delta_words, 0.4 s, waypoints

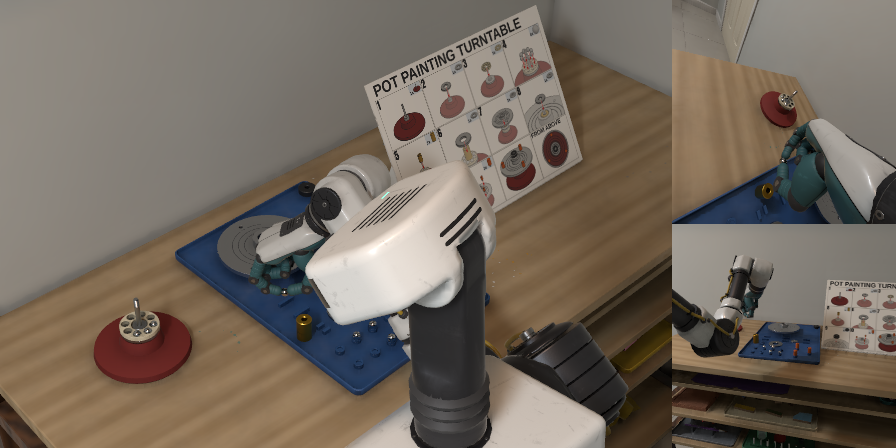R -76 1080 1212, 0 100 -1, -99 0 10, 1, tips 17 35 106, 19 56 108, 6 45 66, -10 41 59, -22 41 53. Base. Camera 1930, 0 62 79, 100 0 0

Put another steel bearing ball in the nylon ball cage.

R left 106 away 9 cw 4 close 1t500503499i501496498m500500500r500499501l501500501 B500500500
